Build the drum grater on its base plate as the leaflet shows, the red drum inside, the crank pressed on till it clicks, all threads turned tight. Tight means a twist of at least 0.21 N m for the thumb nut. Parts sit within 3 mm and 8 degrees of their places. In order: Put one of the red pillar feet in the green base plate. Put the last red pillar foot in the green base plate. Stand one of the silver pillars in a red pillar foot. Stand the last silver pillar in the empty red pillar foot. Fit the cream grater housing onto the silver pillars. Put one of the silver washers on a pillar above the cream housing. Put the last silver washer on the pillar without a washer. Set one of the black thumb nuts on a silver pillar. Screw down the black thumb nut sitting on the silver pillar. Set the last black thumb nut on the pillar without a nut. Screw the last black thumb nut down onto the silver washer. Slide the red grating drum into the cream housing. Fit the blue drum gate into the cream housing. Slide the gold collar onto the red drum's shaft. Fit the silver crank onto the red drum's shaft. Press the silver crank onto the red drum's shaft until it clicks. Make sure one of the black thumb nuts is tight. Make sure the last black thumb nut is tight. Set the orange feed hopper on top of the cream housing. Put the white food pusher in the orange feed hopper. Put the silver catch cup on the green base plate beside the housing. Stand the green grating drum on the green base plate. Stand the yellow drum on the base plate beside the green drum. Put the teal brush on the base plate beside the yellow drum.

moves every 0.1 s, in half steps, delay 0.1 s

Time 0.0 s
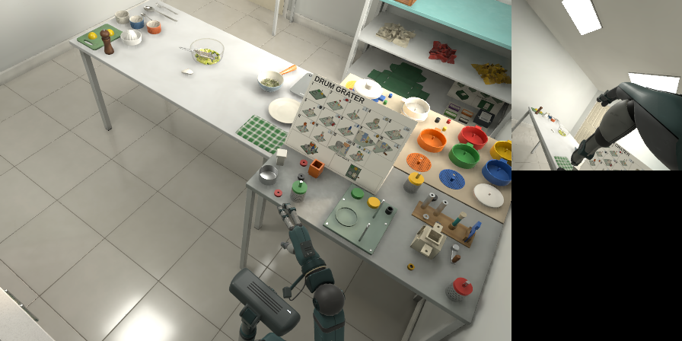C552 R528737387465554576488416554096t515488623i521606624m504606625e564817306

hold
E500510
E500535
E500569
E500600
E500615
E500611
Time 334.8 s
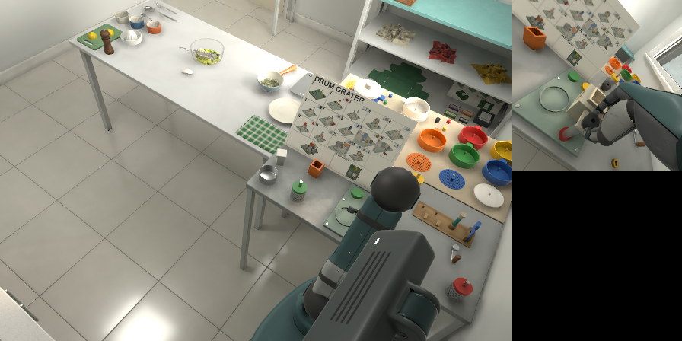C552 R617791427500600500560500580016t515523624i515565626m506544574e577661367

Rt499496500i501504500
Rt491498500i507501500
Rt484503500i513497500
Rt483507500i516493500
Rt489508500i510492500
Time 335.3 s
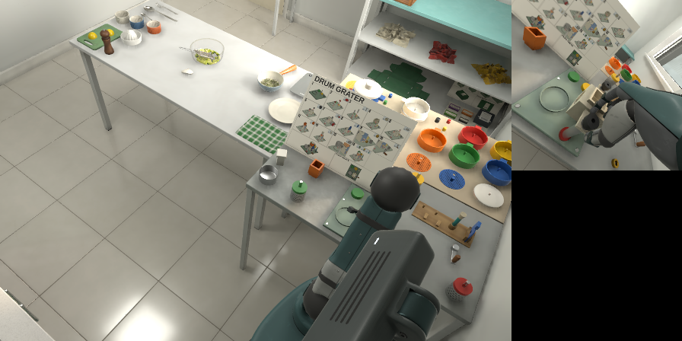C552 R617791427500600500560500580020t506520624i525567626m506544574e577661367

Rt498509500i503491499
Rt505511500i496490498
Rt507511499i494490497
Rt507505500i494493498
Rt507504499i495494498
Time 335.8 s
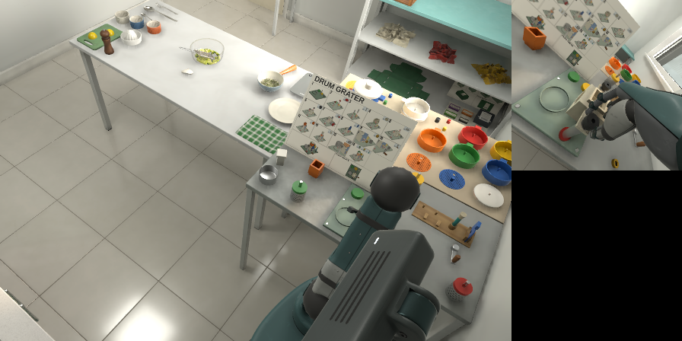C552 R617791427500600500560500580005t501531624i530558625m506544574e577661367

Rt508503499i494495497
Rt510503499i494495497
Rt511504499i493495497
Rt512505499i493494498
Rt512506498i493494498
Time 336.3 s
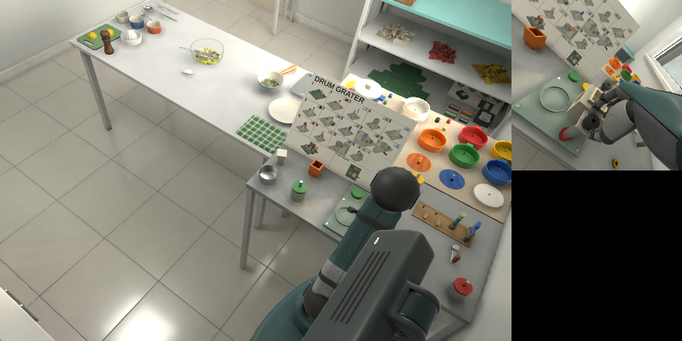C552 R617791427500600500560500580011t506526624i523562625m506544574e577661367

Rt511507498i494493498
Rt510508498
Rt506497500i497502500
Rt505495500i498505500
Rt503495500i499505500
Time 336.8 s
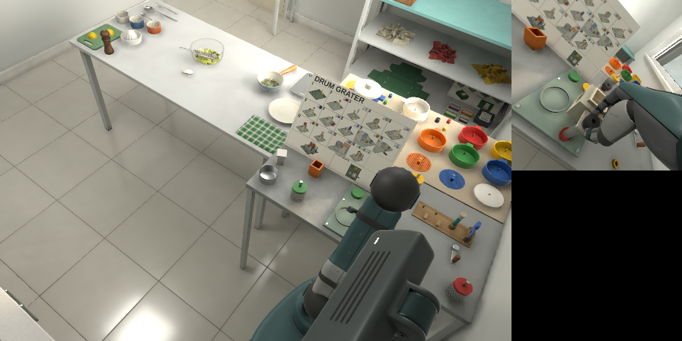C552 R617791427500600500560500580016t515523624i515565626m506544574e577661367

Rt495497500i505503500
Rt487501500i512499500
Rt483505500i516495500
Rt486508500i513493500
Rt494508500i505492499
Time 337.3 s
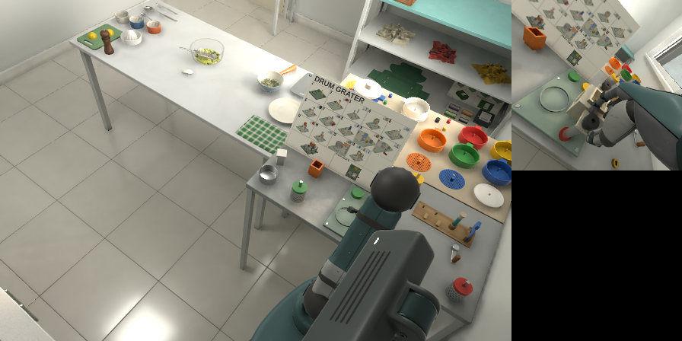C552 R617791427500600500560500580018t503522624i529565626m506544574e577661367

Rt502510500i498490498
Rt507511499i494489497
Rt508507500i495492498
Ri495494498
Rt508504500i495494498
Rt509503499i493495498
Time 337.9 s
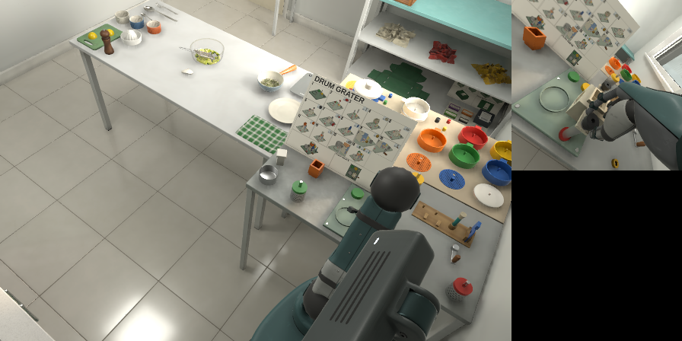C552 R617791427500600500560500580006t502530624i529559625m506544574e577661367

Rt511503499i493495498
Rt512504498i492495497
Rt513505498i492494497
Rt513506499i493494498
Rt513507499
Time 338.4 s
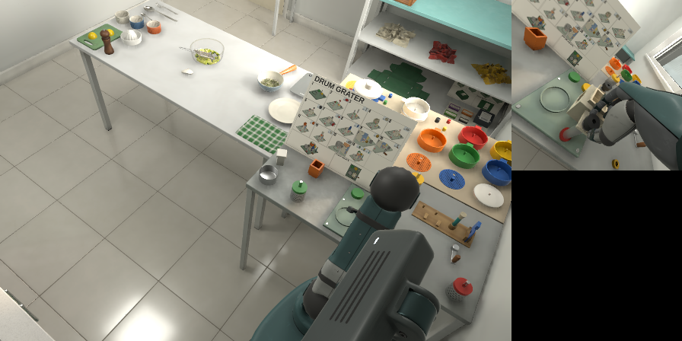C552 R616791427500600500559500580012t507526623i519563625m506544574e577661367

Rt510498501i497502500
Rt508495501i498504500
Rt507494500i499505500
Rt499496500i502504500
Rt490499500i509501500
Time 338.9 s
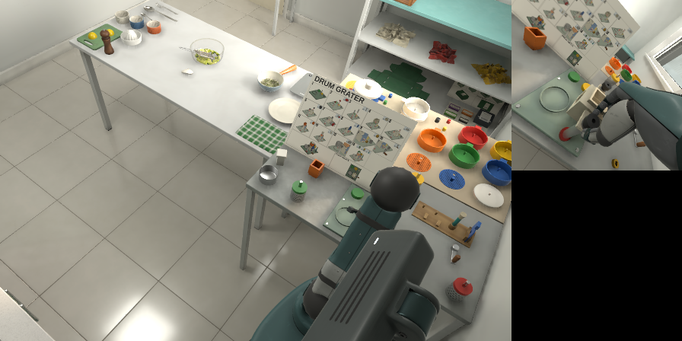C552 R617791427500600500560500580021t517520624i515567626m506544574e577661367

Rt484504500i515496500
Rt483507500i515493500
Rt491508499i509492499
Rt499510499i500491498
Rt506511500i495490498
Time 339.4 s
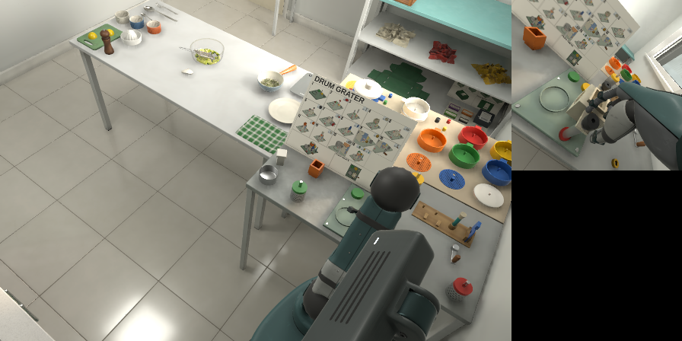C552 R617791427500600500560500580012t499526624i532561625m506544574e577661367

Rt507510500i494490498
Rt507505500i495493498
Rt508504500i495494498
Rt509503499i494495497
Rt510503499i493495497
Rt512503499i492495498
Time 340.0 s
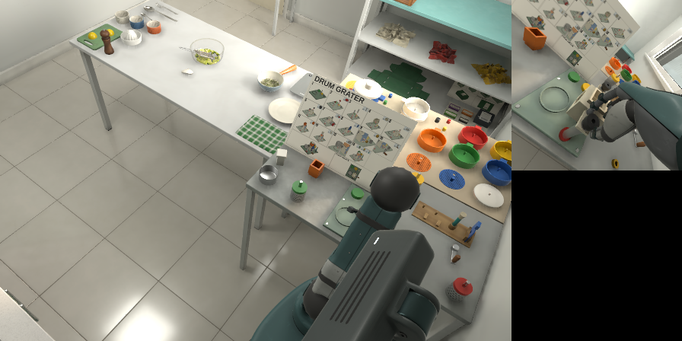C552 R617791427500600500560500580007t502530624i527560625m506544574e577661367

Rt514504499i492494498
R500500497t515504499i493494498
Rt515505499
Rt515506499
Rt512503500i499496499
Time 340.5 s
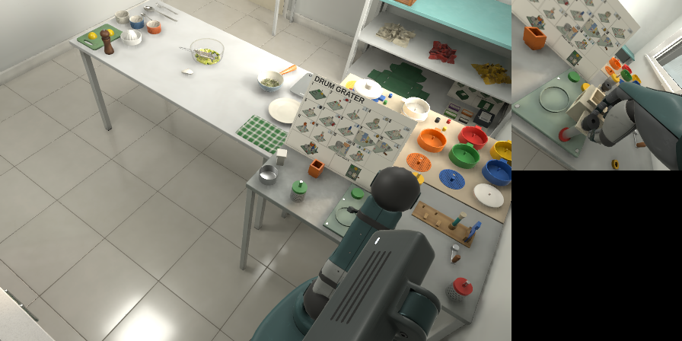C552 R617791427500600500559500580012t506526623i517562625m506544574e577661367

Rt511496501i498503500
Rt511493501i498506500
hold
Rt501496500
Ri500502500
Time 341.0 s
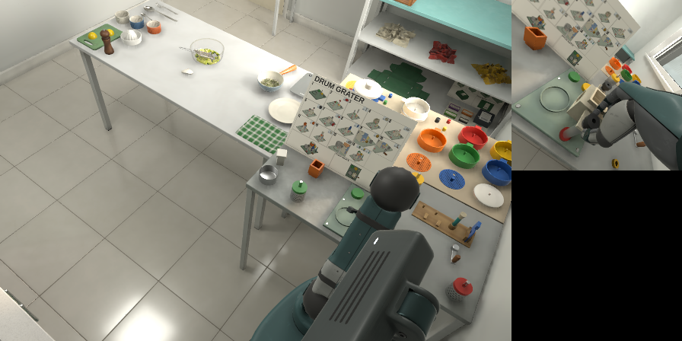C552 R617791427500600500560500580021t517520624i515568625m506544574e577661367

Ri501501500
Rt500501500i499500500
Rt500502500i500501500
Rt499503500i500503500m500499500
hold
Rt499499500i500505500
hold
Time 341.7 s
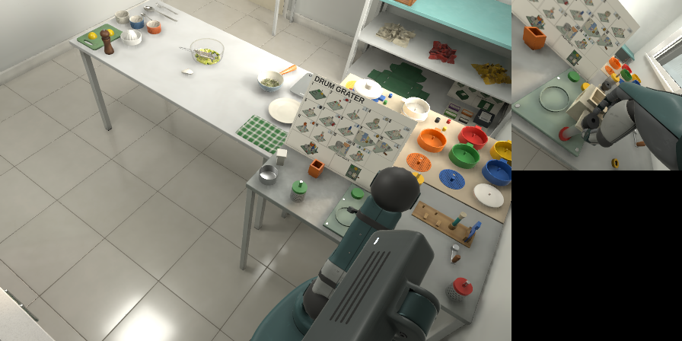C552 R617791426500600500560500580021t516521624i515571625m506544574e577661367

R500502500i500502500
hold
R500502500
hold
R500502500
hold
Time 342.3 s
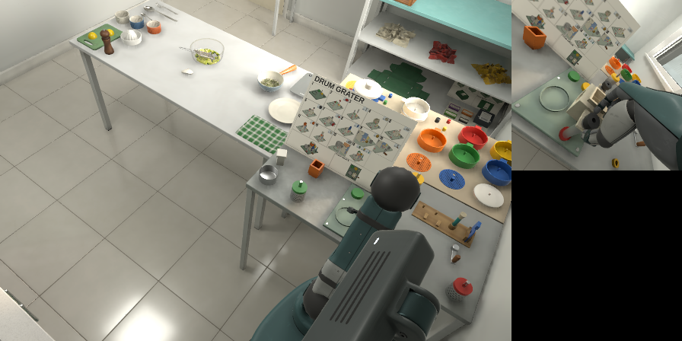C552 R617791426500600500560500580024t515519624i515574625m506543574e577661368

hold
R500500500
R500502500
hold
hold
R500500500
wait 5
Rt500505500i500495500
R498500501
hold
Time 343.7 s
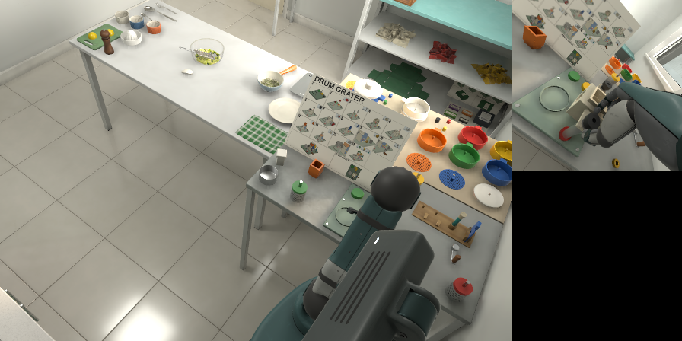C552 R617792427500600500560500580021t515521624i515572625m506543574e578661368

Rt500500501i500495500
R500500500t500498500i500495500
Ri500495500
Rt500499500i500495500
Ri500495500
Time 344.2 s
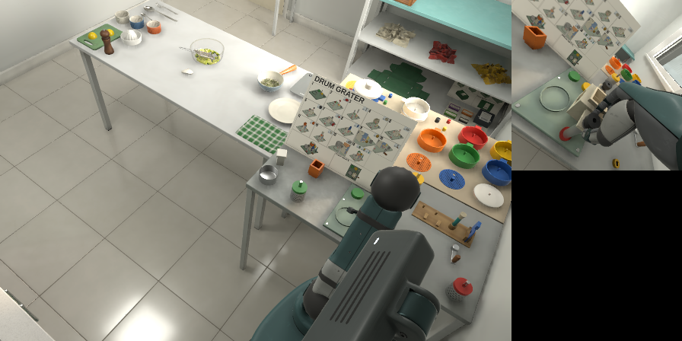C552 R617792427500600500560500580018t515521624i515565626m506543574e578661368

Rt500504500i500496499
Rt501509499i501493498m500500497
Rt501513497i502489496
R499502498m500500497
Rt501513497i502488496m500500497
R500504500m500500497
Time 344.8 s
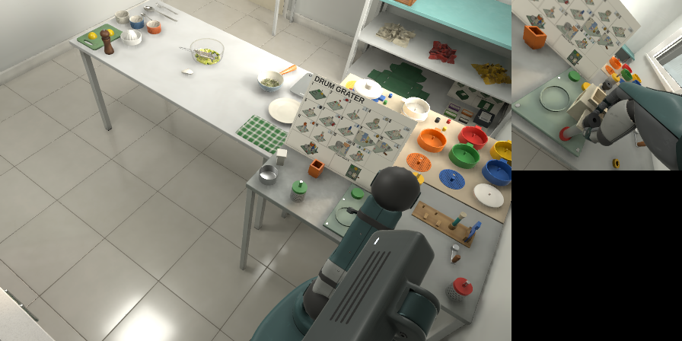C552 R617792427500600500560500580014t515524624i516564625m507544571e578662368

Rt501512498m500500497
Rm500500497
hold
Ri501488497m500500497
hold
Rm500500497
hold
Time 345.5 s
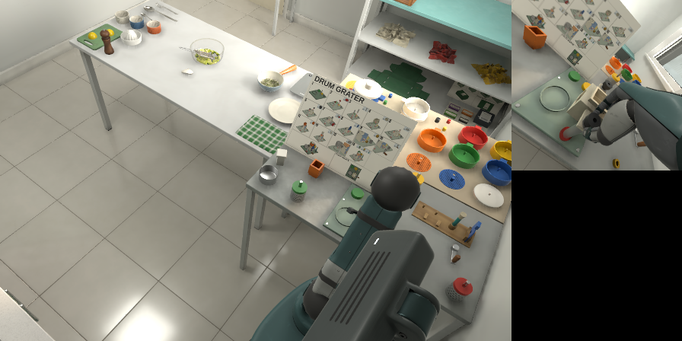C552 R617792427500600500560500580014t515524624i515564625m507544565e578662368

hold
R500502500m500501499
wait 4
R498500501498492494500t501507499i501493498
R498498501494484489500t500501500i500499500
R496498501492474483500t500498500i500502500
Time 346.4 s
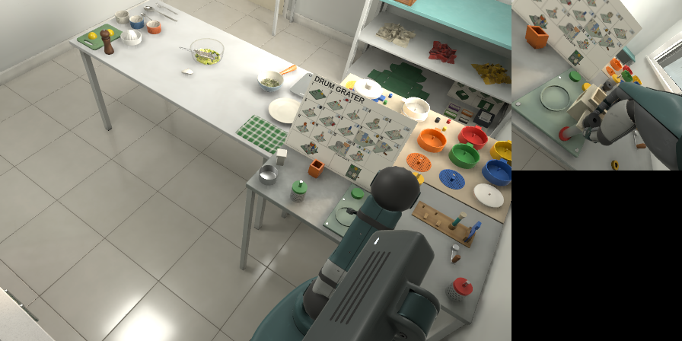C552 R617792427503600499557499582015t515524624i515564625m507545563e578662368

R494498499490466477500t499496500i500504500
R493498501489462476500t499495500i500504500
R493498501487464477500t500498500
R496498501491472482500t500501500i500504500m500500502
R497498500495480487500t500507500i500494500m499499511
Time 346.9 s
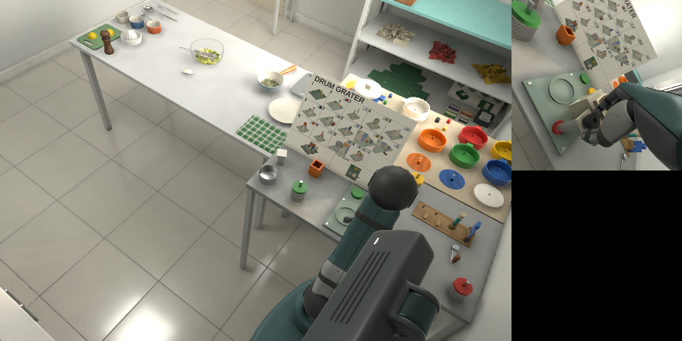C552 R616791426523597493530500595022t515520624i515569626m507545563e576661368

R498500501497490492500i500494500
R498500501t500506500
Rt500501500
R500500500500500500500t502515496i503484495m500500499
Rt503529490i505471488m500500497
Rt504536485i507464482
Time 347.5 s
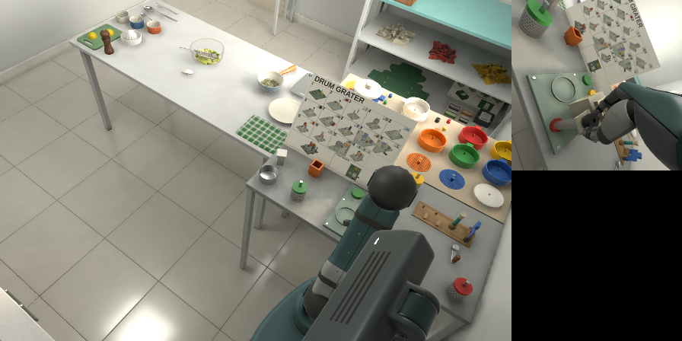C552 R616791427528596493523500597013t515526624i515565626m506543573e576661368

R500500500501506504500m500500497
R497500500503512510500t504536484i504464481m501500497
R500498500504518515500t505536485i506464482m501500497
R503498500504520515500t507533486i506467484m500500497
R503498500506520513500t507530489i505469487m500500497
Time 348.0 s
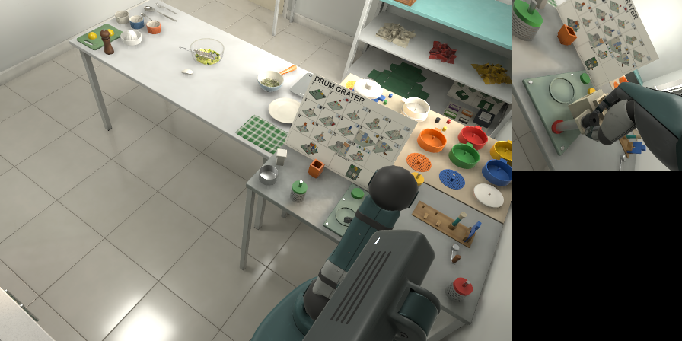C552 R616791427520598493532500595011t512527624i516564625m507544568e576661368

R502498499505520513500t508528490i505473489m500500497
R503498498505520513500t509525491i504475490m500500497
R503498498506518511500t510523493i504478492
R503498498505514509500t510521494i504480493m500501498
R503498498503512508500i502480493
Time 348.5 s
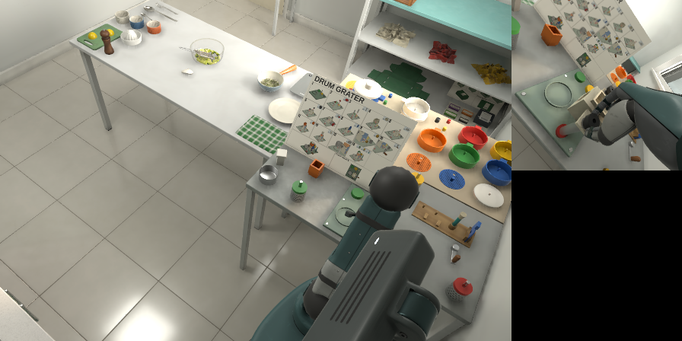C552 R616791427509599496547500588012t511526624i517564626m507544564e576661368

R502500499503512508500
R502500499503514508500
R503498498505514506500t510523493i502479492
R503498498505514506500t510525492i502477491
R503500498505514506500t511526491i503476490
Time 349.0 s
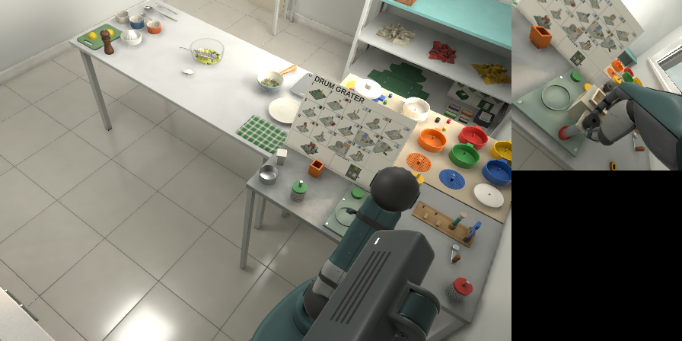C552 R616791427502600499556500583013t511526624i517563625m507545563e577661367

R503500498505514506500t511527491
R505498496505512506500t512527491
R503500498505512506500t513531489i501472488
R502500499505512506500t512535486i500467484
R502498499505514506500t513536485
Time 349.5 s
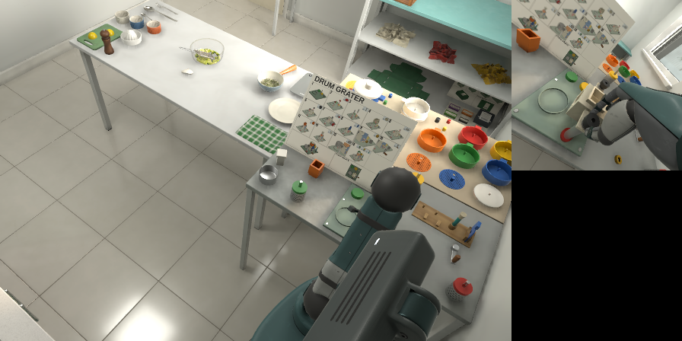C552 R617791426497600503565500576012t511526624i517563625m507545563e577661367

R502498496506514508500t514534487i505470487
R502500496505514506500t515531489i504474489
R502500496507512505500t515528490i503476490
R505500496507512505500t515525492i503478492
R505500496505512506500t515523492i503480493
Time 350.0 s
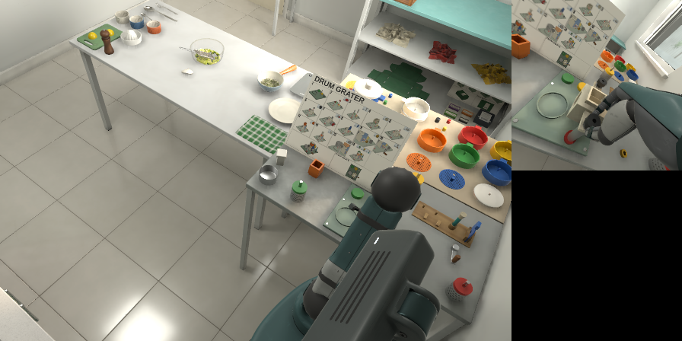C552 R616791427492599509572500569012t512526624i516564626m507545563e577661367

R503500498504510505500t514522493i502481493
R505500496505510503500t513521494i503482494
R505500496505510503500i502483494
R505500496i502482494
R505500496501504502500
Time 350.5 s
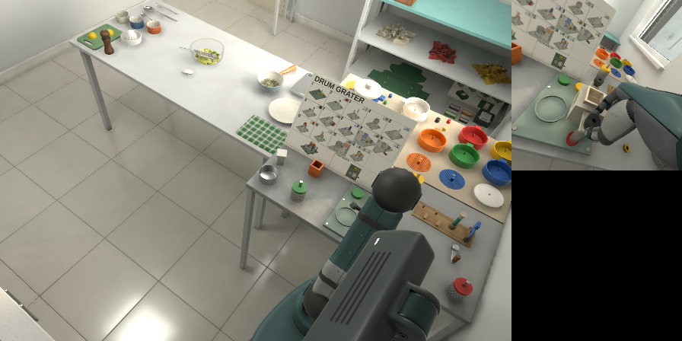C552 R616791427489598514577500563013t513525624i515564626m507545563e578661367

Rt509524492i503480493
Rt504524492i504478492
Rt503525491i504477491
Rt503527490i504475490
Rt502521494i502481493
R503498495t501507498i501493498
Rt501499500i501501500
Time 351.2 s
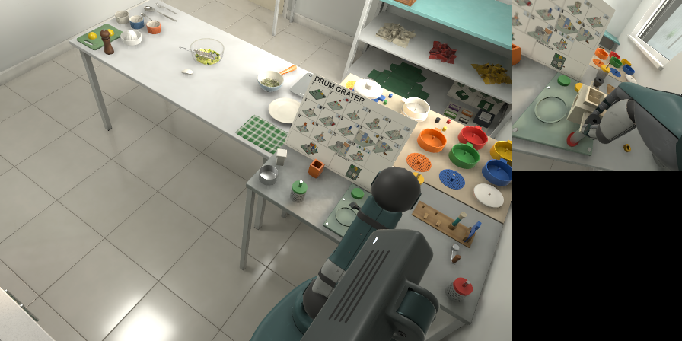C552 R616791427489598514578500563012t520527624i515563625m507545563e578661367

R503496495t501497500i501503500
R503494495t501495500i501505500
R503490498t498493500i500509500m500499505
R502488499t495494500i499508500m500500506
R502488499t495499500i499504500m500501507
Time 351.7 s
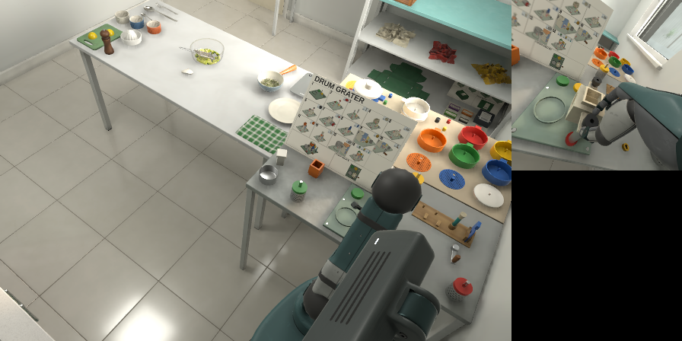C552 R617790426489598514578500562022t520520624i516571626m507544565e577661366

R500488500m499500506
Ri500499500m499499505
R500498500
Rm500500502
hold
hold
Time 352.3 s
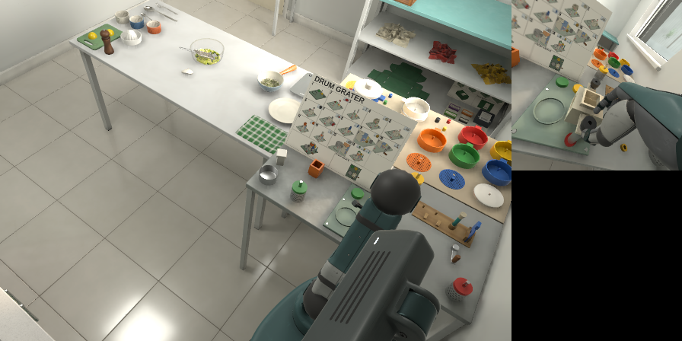C552 R617788426489598514578500562023t516520624i515573626m506543573e576660364

R498500501495490494500t500503499i500496499
R497498502490478487500t500507499i500492499m500500499
R495498504486464478500t500502500i500497500m500500501
R495500504482456474500t500499500i500502500
R495500504481452472500m500500501
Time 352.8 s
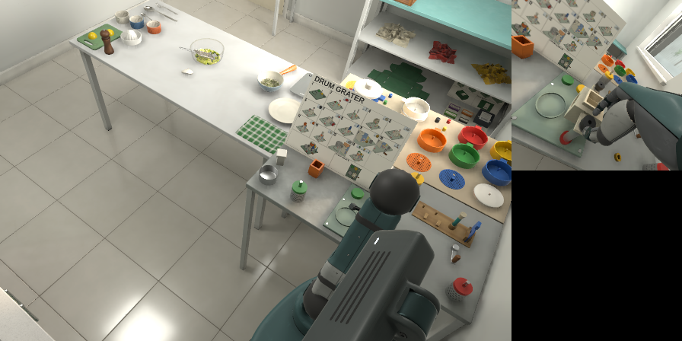C552 R617788426498600505565497576016t516524624i516569625m506543574e576659364

R494500505479452470500
R492500503482454474500
R494502502484460477500
R497512502490474485500
R498522501497488492500t500505500i500496500
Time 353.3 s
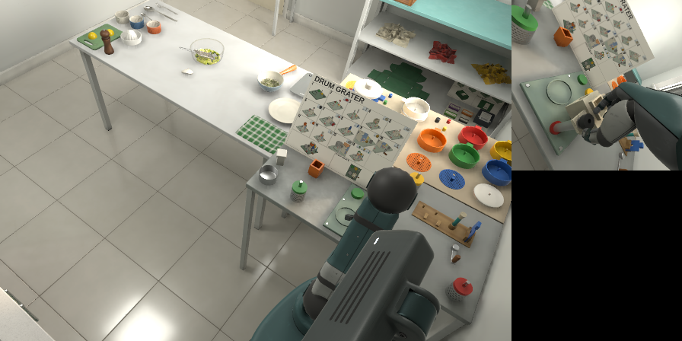C552 R616788426522597493530500595021t515522624i516572625m506544574e574659365

R498520501t500502500i500497500
Rt501514497i501487497m500500498
Rt500498500i500496500m500500499
Ri499498501m500500501
Rt501510498i501491498m500500499
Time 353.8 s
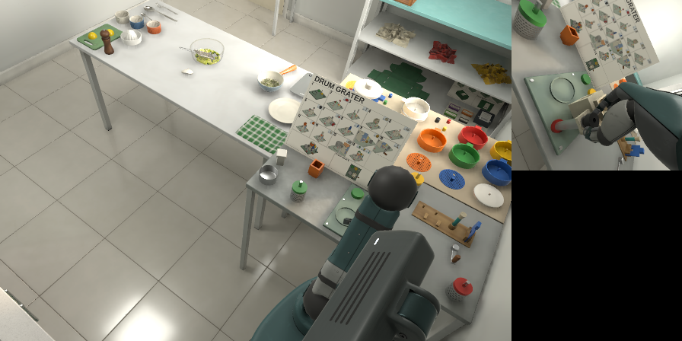C552 R616791426524597493528500596015t515525624i516567625m506543573e576661368

Rt502526492i503477491m500500497
Rt504537486i506467484
Rm500500497
R500498500501506504500t504536486i506468485m500500497
R500498500502512509500t504536485m500500497
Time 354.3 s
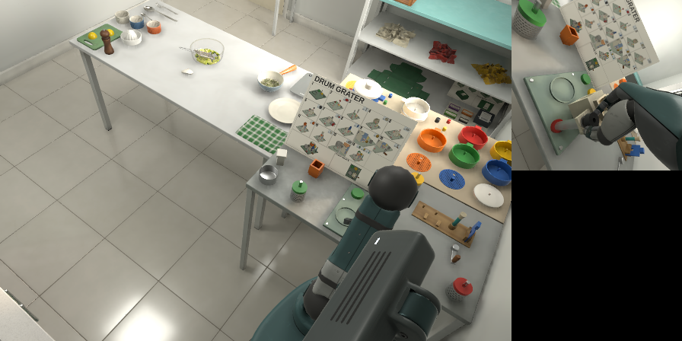C552 R616791426524597493528500596012t515527624i515564624m506544570e576661368

R503498500504518512500m500500497
R503498500506520513500m500500497
R503498500505522513500
R503498500507520512500t507535485m500500497
R503498500506518511500
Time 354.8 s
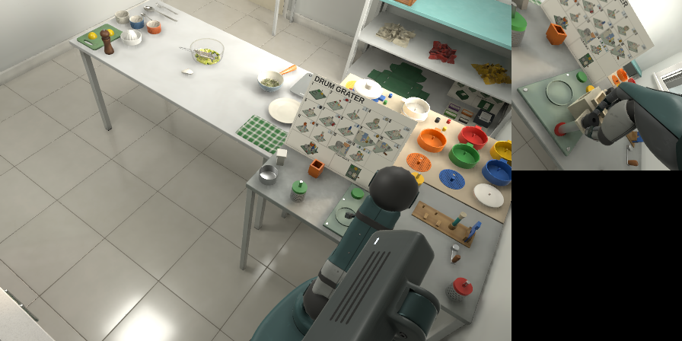C552 R616791426512599494544500590011t512527624i516564624m506544566e576661368

R503498500506516511500
R503498498505516509500t510536485m500501498
R503498498505514506500
R503498498505512506500t512536485
R502500499505512506500
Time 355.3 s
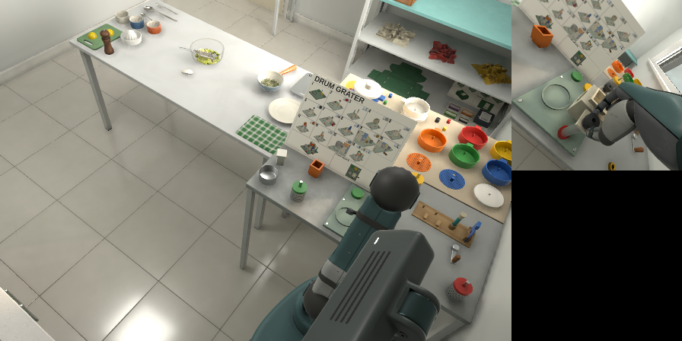C552 R616791426503600498555500583011t509527623i517564624m506545563e577661367

R502500499503512508500
R503498498503514508500t514536484
R503500498505514506500
R503500498507514505500
R503498498505514506500t516536484
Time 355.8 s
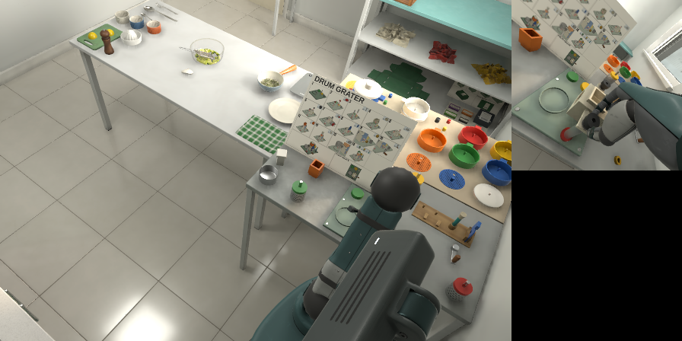C552 R617791426497600502564500577011t508528623i517564624m506545563e577661367

R503500498505514506500
R503500498505512506500t517536484
R505500496507512505500
R505500496507514505500
R505500496507514505500t518537483
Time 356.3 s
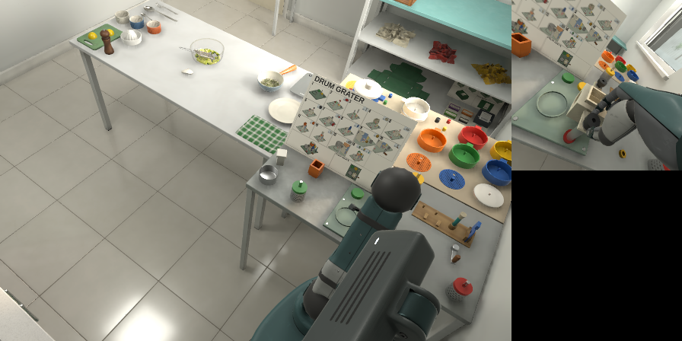C552 R616791426493599508572500570011t509528623i517564624m506545563e577661367

R503500498505512506500
R503500498505512506500
R503500498507512505500
R505500496505510503500t520537483i504469486
R505500496505510503500
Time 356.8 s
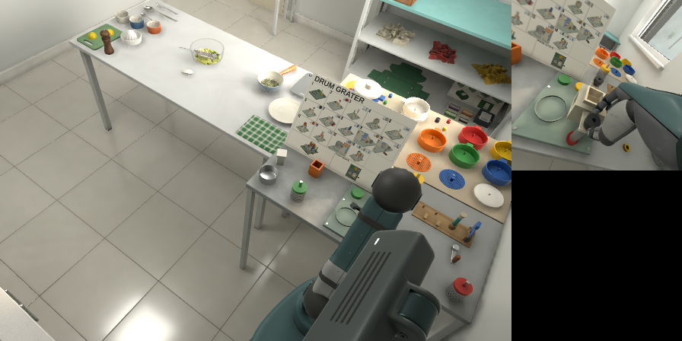C552 R616791426489598514578500563011t509528623i518564625m506545563e578661367

R505500496505510503500
Rt520536483i505470487
R506500498501504502500t519535484i505472488
hold
Rt516534485i505474489
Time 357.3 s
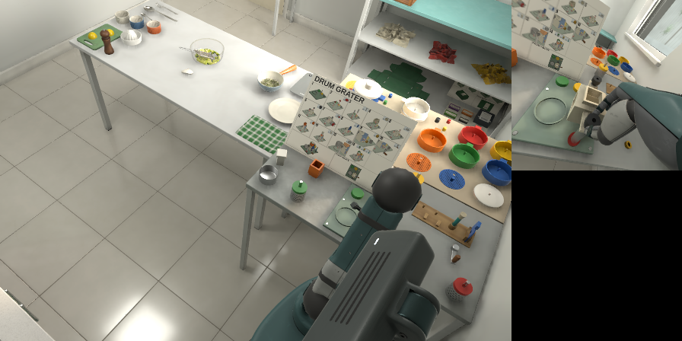C552 R616791426488598517580500560012t514527624i515564625m506545562e578661367

Rt516533486i505474490
Ri505475490
R500500503500500500500i503472488
Ri499469485
Ri500470486
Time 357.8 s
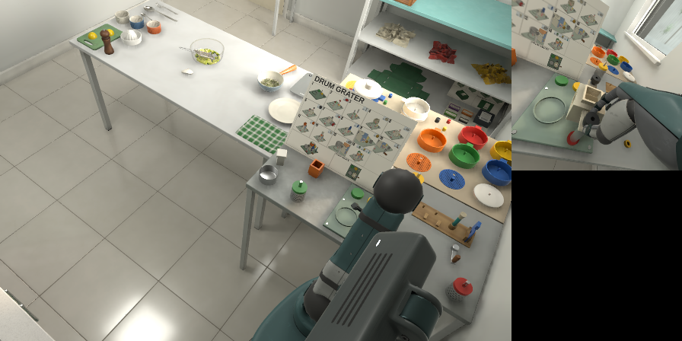C552 R616791426488598517580500560012t519528624i518565625m506545562e578661367

Rt505529487i505475489
Rt489514495i505473488
Rt489502501
Rt491500502
Rt493502501i505473487
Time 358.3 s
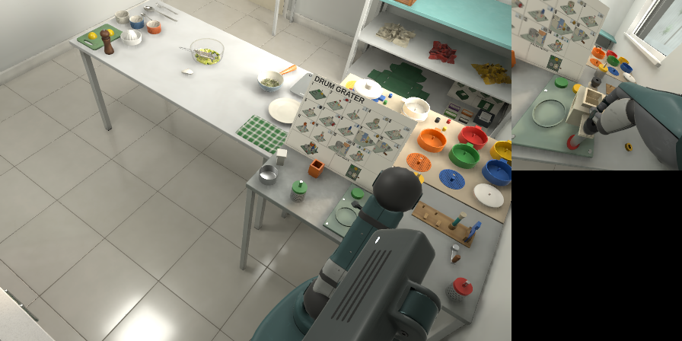C552 R617791428488598517581499559000t526558613i517558624m506545562e578661367

R493500488t494501501i505474487
R495498487t493490505i502486495m500500503
R495498487498502501500t491473509i500505501m500499505
Rt490463509i498516502m500500507
R495500487t489459510i498518502m500499506
